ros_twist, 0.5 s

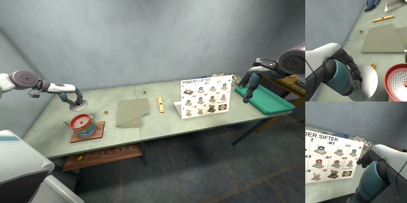R 751 -225 339, 0 0 -100, 100 0 0, 119, tips 21 -14 152, 30 130 154, 6 130 155. L 400 694 192, 1 1 -100, -96 26 0, 6, tips 20 -45 153, 30 -76 155, 6 -65 153. Base. Head 25 45. Camera 176 34 672, 65 30 -70, 42 -91 0

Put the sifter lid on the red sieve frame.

right_twist: {linear: {x: 0.000, y: 0.000, z: 0.000}, angular: {x: 0.00, y: 0.00, z: 0.00}}
right_gripper: {position: 0.119}
right_thumb: {thumb_x: 0.000, thumb_y: 0.000, thumb_z: 0.000}
right_index: {index_x: 0.000, index_y: 0.000, index_z: 0.000}
right_middle: {middle_x: 0.000, middle_y: 0.000, middle_z: 0.000}
left_twist: {linear: {x: -0.128, y: -0.140, z: 0.000}, angular: {x: 0.01, y: 0.01, z: 0.18}}
left_gripper: {position: 0.000}
left_thumb: {thumb_x: 0.000, thumb_y: 0.000, thumb_z: 0.000}
left_index: {index_x: 0.000, index_y: 0.000, index_z: 0.000}
left_middle: {middle_x: 0.000, middle_y: 0.000, middle_z: 0.000}
cmd_vel: {linear: {x: 0.000, y: 0.000}, angular: {z: 0.000}}
head: {pan: 0.00, tilt: 0.00}
